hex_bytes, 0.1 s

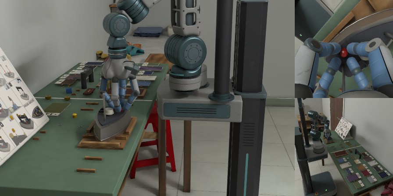R -100 407 1204, 0 100 0, -99 0 15, 24, tips 0 -22 157, 21 0 157, 0 21 157, -21 0 157. Base. Camera 493, -1 31 95, 100 2 0

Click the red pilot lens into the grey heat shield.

8007FF7F8800800800D8C800800800800800800800800800800800800800800800
